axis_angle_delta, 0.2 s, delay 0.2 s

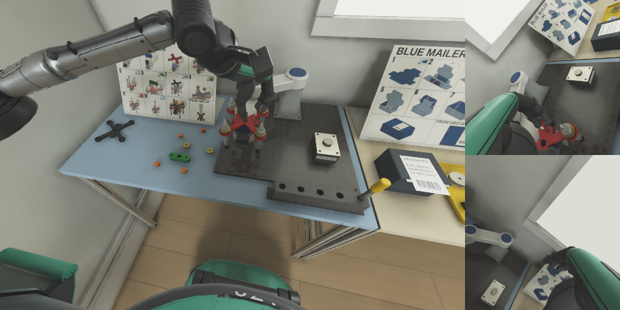R 478 -214 498, 0 0 -100, 100 0 0, 96, tips 15 -12 123, 21 106 124, 4 106 125, -13 107 122, -28 104 102. L 468 38 221, 3 -1 -100, -80 61 -3, 38, tips 15 -21 124, 24 -75 125, 6 -73 125, -10 -42 59, -22 -40 54. Base. Head 11 45. Camera 139 15 482, 59 14 -80, 19 -98 -3

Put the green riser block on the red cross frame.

right position: 0.0 0.1 0.0
left position: -0.6 9.8 -0.5; rotation: 0.16 0.02 0.99 14.7; gripper: 4.7; thumb: 0.0 0.5 0.0; index: 0.0 -0.4 0.0; middle: 0.0 -0.4 0.0; ring: 0.0 0.1 0.5; little: 0.1 0.1 0.4
base: 0.0 0.0 0.0
